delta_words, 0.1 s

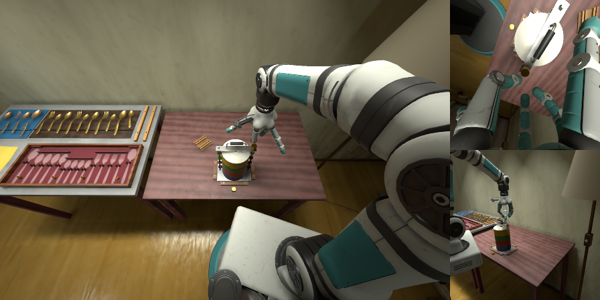R 128 530 410, 0 100 0, 44 0 90, 28, tips 0 -22 146, 111 -36 131, 13 18 146, -13 18 146, -113 -36 129. Base. Camera 847, 0 84 54, 100 0 0

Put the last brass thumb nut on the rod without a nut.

R left 7 away 12 tipaway 0 close 1t500500499i503499497m499499500r500500500l501499500 B492492500
